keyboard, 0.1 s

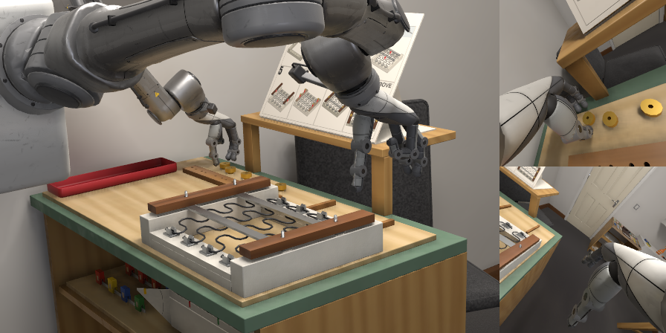R 186 357 1217, 0 100 0, 82 0 57, 104, tips 9 -10 133, 26 112 135, 7 113 135, -11 43 72. L -95 550 2102, 2 100 3, -63 3 -77, 39, tips 14 -23 134, 26 -78 136, 7 -78 136, -11 -43 71. Base. Camera 592, -1 26 96, 100 5 0

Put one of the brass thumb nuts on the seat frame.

L> f5
